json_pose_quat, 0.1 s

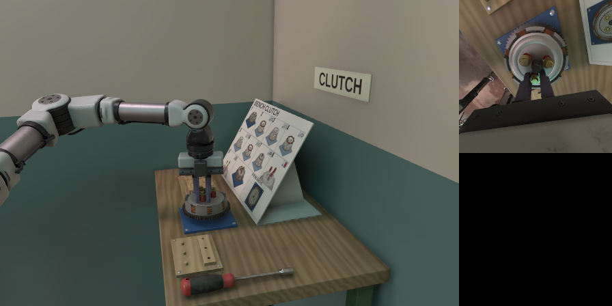R 746 40 74, 0 0 -100, 84 -54 0, 17. Base. Camera 345 -682 464, 53 79 -31, 82 -57 -2
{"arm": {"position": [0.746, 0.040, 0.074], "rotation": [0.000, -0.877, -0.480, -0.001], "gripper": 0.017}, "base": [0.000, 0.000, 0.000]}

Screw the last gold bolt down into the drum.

{"arm": {"position": [0.745, 0.041, 0.056], "rotation": [-0.001, -0.963, -0.270, 0.001], "gripper": 0.000}, "base": [0.000, 0.000, -0.001]}
